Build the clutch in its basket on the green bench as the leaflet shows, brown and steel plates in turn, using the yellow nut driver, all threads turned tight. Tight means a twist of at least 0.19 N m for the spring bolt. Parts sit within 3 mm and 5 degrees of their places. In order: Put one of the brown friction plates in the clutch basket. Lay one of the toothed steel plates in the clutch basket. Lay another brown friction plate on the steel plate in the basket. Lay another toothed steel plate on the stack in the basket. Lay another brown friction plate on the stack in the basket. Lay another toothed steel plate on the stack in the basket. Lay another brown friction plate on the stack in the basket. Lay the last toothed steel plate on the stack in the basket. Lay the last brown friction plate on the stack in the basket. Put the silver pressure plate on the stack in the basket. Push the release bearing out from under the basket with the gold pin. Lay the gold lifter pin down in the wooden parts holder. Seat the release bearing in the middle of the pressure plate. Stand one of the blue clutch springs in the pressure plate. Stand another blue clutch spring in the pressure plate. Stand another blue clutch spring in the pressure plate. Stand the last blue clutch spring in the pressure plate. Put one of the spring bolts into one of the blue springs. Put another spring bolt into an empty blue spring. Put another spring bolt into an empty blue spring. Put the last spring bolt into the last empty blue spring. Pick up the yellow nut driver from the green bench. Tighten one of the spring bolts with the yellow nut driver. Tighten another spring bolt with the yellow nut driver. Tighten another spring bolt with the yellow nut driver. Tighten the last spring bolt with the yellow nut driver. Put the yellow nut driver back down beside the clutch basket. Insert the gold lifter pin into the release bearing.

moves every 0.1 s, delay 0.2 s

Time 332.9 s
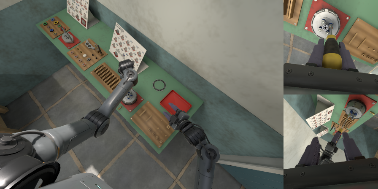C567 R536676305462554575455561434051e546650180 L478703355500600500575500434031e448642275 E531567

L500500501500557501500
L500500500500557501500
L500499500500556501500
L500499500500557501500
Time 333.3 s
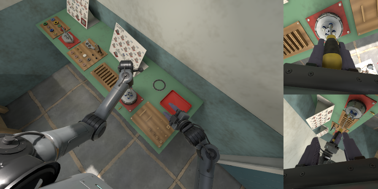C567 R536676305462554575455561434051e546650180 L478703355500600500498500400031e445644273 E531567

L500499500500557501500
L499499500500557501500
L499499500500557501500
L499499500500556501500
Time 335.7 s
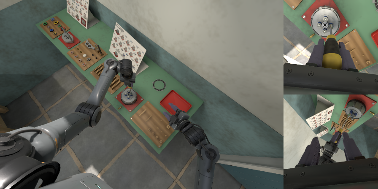C567 R536677305462554575455561434051e546650180 L477703355500600499599500487031e440638287 E531567

hold
L500498500501498500500
L500497499501496500500
L500495498502491501500
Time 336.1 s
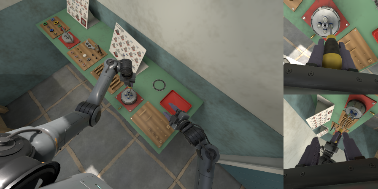C567 R536677305462554575455561434051e546650180 L477703355500600500599500488031e440638286 E531567

L500495498502485501500
L500496499501471500500
L501498500501458500500
L502499500501450500500
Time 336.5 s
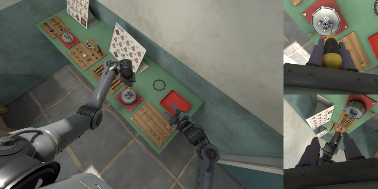C567 R536677305462554575455561434051e546650180 L477701355500600502599500515031e442640282 E531567

L501499500500447500500
L501499500500445500500
L501499501501444500500
L501500501501444500500
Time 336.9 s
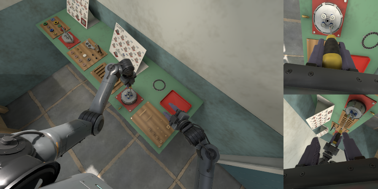C567 R536677305462554575455561434051e546650180 L478700355498600501558500581031e443643276 E531567

L501499502500445500500
L501499501500445499500
L500499501501444500500
L499500501501444500500
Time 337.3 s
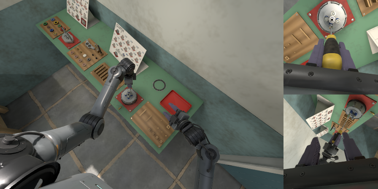C567 R536677305462554575455561434051e546650180 L478700355499600500477500597031e443644274 E531567

L499499502500444500500
L499499502500445499500
L499499501501445500500
L499500500500445500500
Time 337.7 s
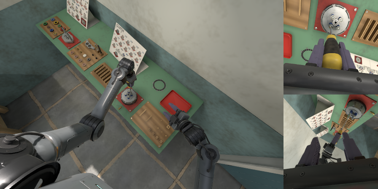C567 R536677305462554575455561434051e546650180 L478700356499600499411500546031e443644273 E531567

L499500501500444500500
L499499501500444500500
L498498500500444500500
L498499499500444500500
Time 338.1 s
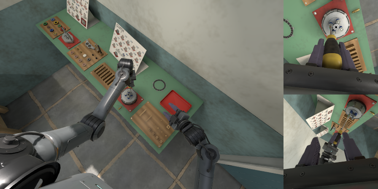C567 R536677305462554575455561434051e546650180 L478700356500600499407500464031e444644273 E531567

L499500499501445500500
L499500499501445500500
L500499499500445500500e509494509
L500499500500444500500
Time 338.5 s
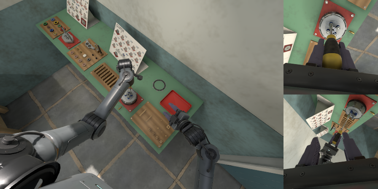C567 R536677305462554575455561434051e546650180 L477700355501600501466501406031e446643275 E531567

L500499499500444500500
L500499498500445500500e508496506
L501499499500445500500e503499502
L501499499500444500500e500501501
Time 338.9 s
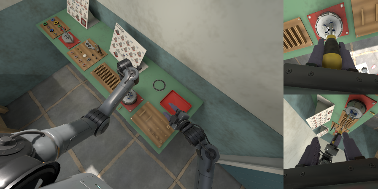C567 R536677305462554575455561434051e546650180 L477700355501600502549501413031e450640278 E531567

L500500499500445499500e499501499
L501500499500450499500e499501499
L501501499500458500500
L501502500500476500500
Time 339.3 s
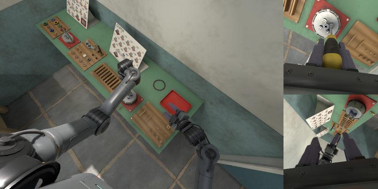C567 R536677305462554575455561434051e546650180 L477700354500600502597500475031e450641278 E531567

L501503500500492500500
hold
hold
L500500501
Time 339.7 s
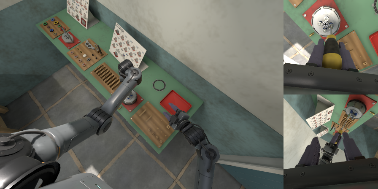C567 R536677305462554575455561434051e546650180 L477701354500600502600500497031e452640279 E531567

hold
hold
L501499500
hold
L501502500e499502497
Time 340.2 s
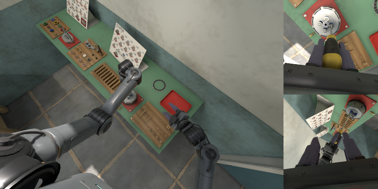C567 R536677305462554575455561434051e546650180 L477701354500600502600501497031e452640279 E531567

L500504500
L500504499
L500503500
hold
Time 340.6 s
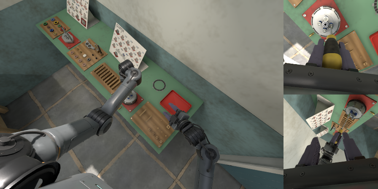C567 R536677305462554575455561434051e546650180 L478702354500600502600500497031e453640278 E531567

hold
hold
L499499500500512500500
L499500501500526500500
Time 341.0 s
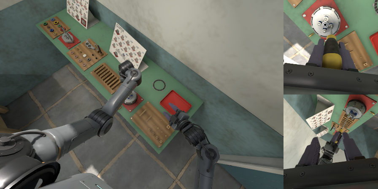C567 R536677305462554575455561434051e546650180 L478703354500600502600500497031e453640277 E531567

L499500501500540500500
L499500501501551501500
L499500501501555501500
L499500502500556501500
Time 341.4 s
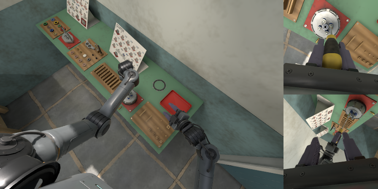C567 R536677305462554575455561434051e546650180 L477703355501600502582500443031e449642275 E531567

L499500502500557501500
L500500502500557501500
L500500502501556501500
L500500502501556500500
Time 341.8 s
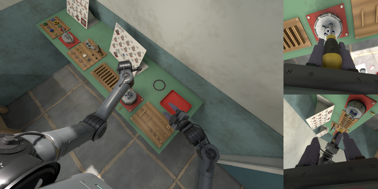C567 R536677305462554575455561434051e546650180 L477703355502600500510500401031e446644272 E531567

L500500502500556500500
L501500501501557501500
L502500501501557501500
L501500501501556500500
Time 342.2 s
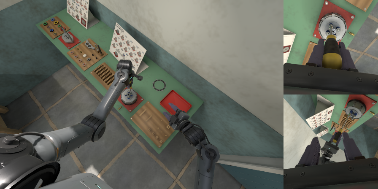C567 R536677305462554575455561434051e546650180 L478703356501600499431500428031e444645272 E531567

L501500501500556500500
L502500500500556500500
L502500500501556500500
L502500499501557500500
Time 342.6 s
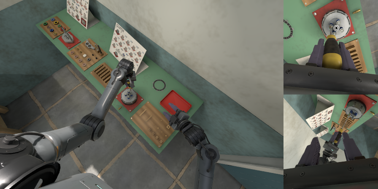C567 R536677305462554575455561434051e546650180 L478703356500600498400500505031e444644273 E531567

L501500500500557500500
L501500500500556500500e498495512
L501500499500556500500
L501500498501556500500
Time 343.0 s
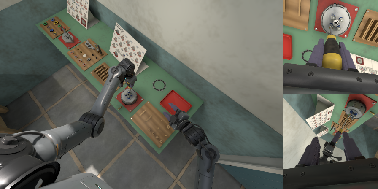C567 R536677305462554575455561434051e546650180 L479703355499600499440500580031e443643277 E531567

L501500498501556500500
L500500499500557500500
L499500499500556500500
L499500499500556500500e494496509
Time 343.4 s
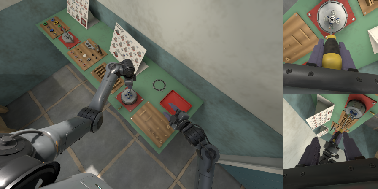C567 R536677305462554575455561434051e546650180 L479703355498600500522500598031e442640282 E531567

L499500499500556501500e497501500
L499500500501556501500e497502498
L498500500500556500500e497502498
L498500501500554500500e497501498
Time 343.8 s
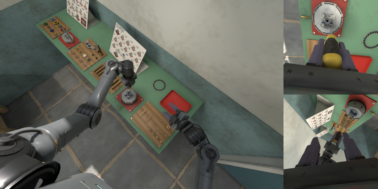C567 R536677305462554575455561434051e546651180 L478703354498600502588501547031e440639284 E531567

L499500500501542500500e498501498
L499500501501528500500e499501498
L500500501500515500500
hold
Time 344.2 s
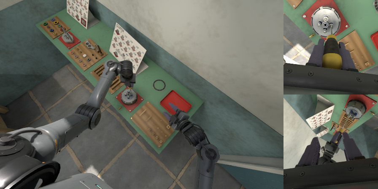C567 R536677305462554575455561434051e546651180 L478703354500600502599501486031e440640284 E531567

hold
hold
L500498500501498500500
L500497500501495500500
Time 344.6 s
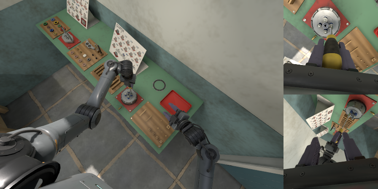C567 R536677305462554575455561434051e546650180 L478703354499600502598501481031e440639284 E531567

L500495500500491500500
L501494500500485500500
L502496500501472501500
L502498500500459501500
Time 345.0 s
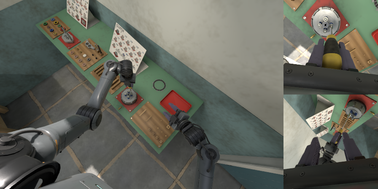C567 R536677305462554575455561434051e546650180 L478701354499600502600501496031e442640282 E531567

L502499500500450500500
L502499501501446500500
L501499501501444500500
L501499502500444499500
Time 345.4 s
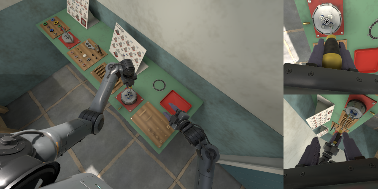C567 R536677305462554575455561434051e546650180 L479701354497600501578501563031e443642277 E531567

L501500502500445499500
L500499502501445500500
L500499502501444500500
L499499502500444500500
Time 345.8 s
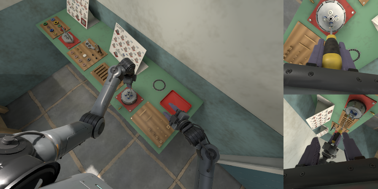C567 R536677305462554575455561434051e546650180 L479700355498600500504501600031e444644274 E531567

L499499502500445500500
L499499502500445500500
L499500501500444500500
L498499501500444500500
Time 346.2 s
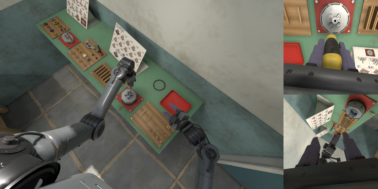C567 R536677305462554575455561434051e546650180 L478700356499600498427501569031e444644273 E531567

L498499501501444500500
L498499500501445500500
L498499500500445500500
L498499500500444499500
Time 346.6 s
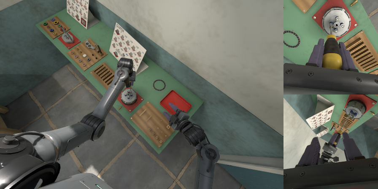C567 R536677305462554575455561434051e546650180 L478700356501600499401501490031e444644273 E531567

L498499499500444499500
L499500498500445500500
L500500498500444500500
L500499499500444500500
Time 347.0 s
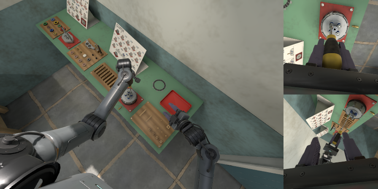C567 R536677305462554575455561434051e546650180 L477700356502600501442502419031e446643274 E531567

L500499498500445500500
L500499498500445500500
L500499498500444500500
L501499499500444500500e503497504
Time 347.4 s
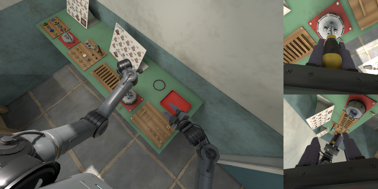C567 R536677305462554575455561434051e546650180 L477700355501600503523502403031e449642277 E531567

L502499499500444500500e498500501
L501500498500445500500e497501500
L502500499500450499500e500500501
L501501500500458499500e502499501
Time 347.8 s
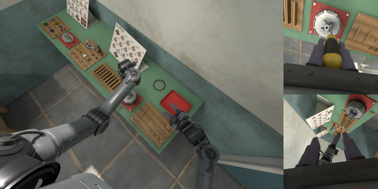C567 R536677305462554575455561434051e546650180 L477700354499600503588502453031e449641278 E531567

L501502500500476500500
L500503500500492500500
L500502500
hold
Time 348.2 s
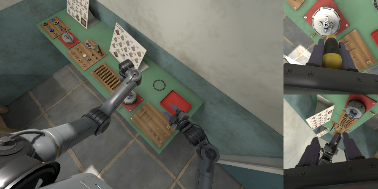C567 R536677305462554575455561434051e546650180 L478700354499600502600501492031e451640278 E531567

hold
hold
L500501500
hold
L500502500
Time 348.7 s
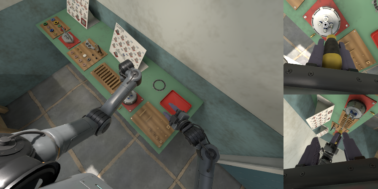C567 R536677305462554575455561434051e546650180 L478701354499600502600501492031e451640278 E531567

L499503500
L500504500
L500504500
L500503500
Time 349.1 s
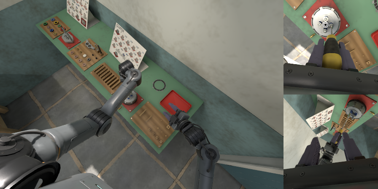C567 R536677305462554575455561434051e546650180 L478702354499600502600501492031e452640277 E531567

hold
hold
hold
L499499501500511500500
L499499501500525501500
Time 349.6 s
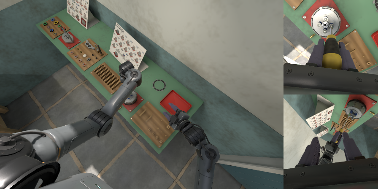C567 R536677305462554575455561434051e546650180 L478703354499600502600501491031e453640277 E531567

L498500501500540501500
L498500501500551501500
L498500501500556501500
L498500501500557501500
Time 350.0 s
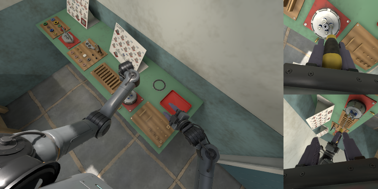C567 R536677305462554575455561434051e546650180 L477703354500600502586501448031e449643274 E531567

L498500501500557501500
L499500502500556500500
L499500502500556500500
L500500502500557501500
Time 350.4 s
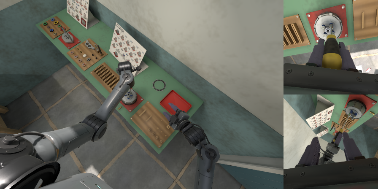C567 R536677305462554575455561434051e546650180 L477703355501600502517501401031e445644271 E531567

L500500501500557501500
L500500501500556501500
L501500501500556501500
L501500501500556501500
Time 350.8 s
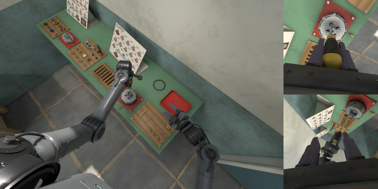C567 R536677305462554575455561434051e546650180 L477703356502600500436501423031e444645271 E531567

L501500501500556501500
L501500501500556501500
L501500500500556501500
L501500500500556501500
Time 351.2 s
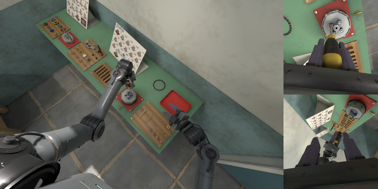C567 R536677305462554575455561434051e546650180 L478703356501600499400501498031e444644273 E531567

L501500499500556501500e498495514
L501500499500555501500
L501500499500556501500
L501500499500556501500
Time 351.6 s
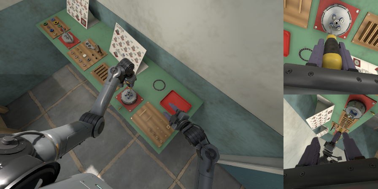C567 R536677305462554575455561434051e546651180 L478703356500600498433501575031e443642278 E531567

L500500498500556501500
L500500498500556501500
L499500498500556501500
L499500498500555501500e494497506
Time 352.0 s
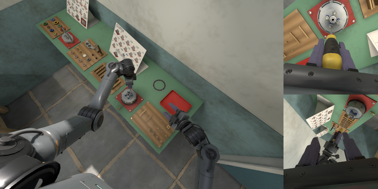C567 R536676305462554575455561434051e546650180 L479703355498600499513501599031e442639284 E531567

L498500498500556501500e496502497
L498500498500556501500e497503495
L498500499499556501500e499502497
L498500500499553501500e499502497
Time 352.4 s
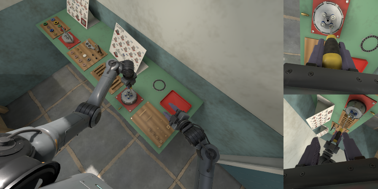C567 R536677305462554575455561434051e546650180 L478703354498600502583501555031e439639285 E531567

L498500499500542501500e499501499
L498500499500528500500e499501500
L499500500499514500500
L500500500500505501500
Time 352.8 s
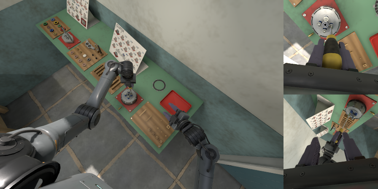C567 R536677305462554575455561434051e546651180 L478703354499600503599501488031e438640284 E531567

hold
hold
L499498500499498500500
L499497501499495500500
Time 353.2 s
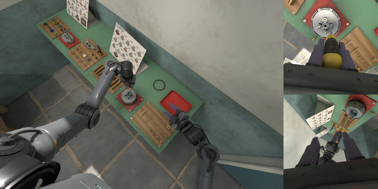C567 R536677305462554575455561434051e546650180 L478703354499600503598501480031e438639284 E531567

L500495501499491501500
L500495501500485501500
L500496501500472500500
L500498500500459500500
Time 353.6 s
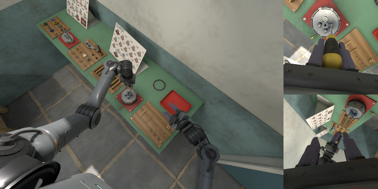C567 R536677305462554575455561434051e546650180 L478702354499600501600501490031e441640283 E531567

L501499500500450500500
L502499500501446500500
L501499501501445500500
L501499501501445500500
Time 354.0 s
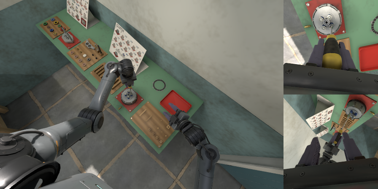C567 R536677305462554575455561434051e546650180 L478701355499600500585501553031e443642278 E531567

L501499501500444500500
L501499501500444500500
L501499502501444500500
L500500502501444500500
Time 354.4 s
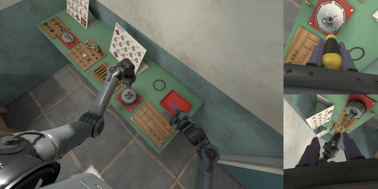C567 R536677305462554575455561434051e546650180 L478701355498600499516501599031e443644274 E531567

L499500501500445500500
L499499501500445500500
L500499501501444500500
L499499501501444500500
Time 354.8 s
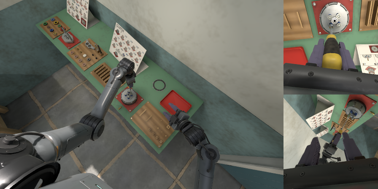C567 R536677305462554575455561434051e546650180 L478701355499600499436500577031e444644273 E531567

L499499501500445500500
L499499501500445500500
L499499501500444500500
L498500500500444500500
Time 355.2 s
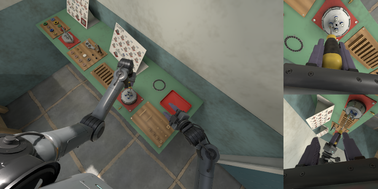C567 R536677305462554575455561434051e546650180 L478700356500600499400500502031e444644273 E531567

L499499500500445500500
L499499500500444500500
L499500499500444500500
L499500499500444500500e509494508
